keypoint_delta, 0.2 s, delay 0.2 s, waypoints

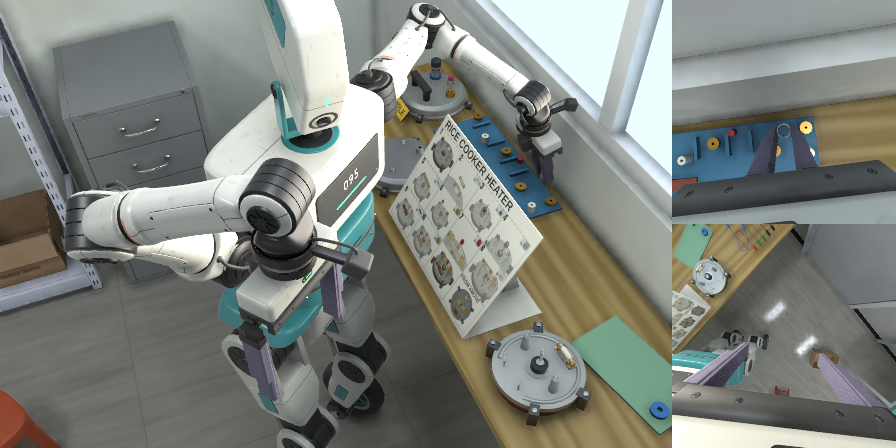R -87 749 507, 0 100 0, -54 0 -84, 128. L 440 1225 1313, 26 96 9, 34 0 -94, 23. Base. Camera 1299, -4 72 69, 100 6 0

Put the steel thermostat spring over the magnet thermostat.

R500500501 L510450410499500504501500496 B500500500
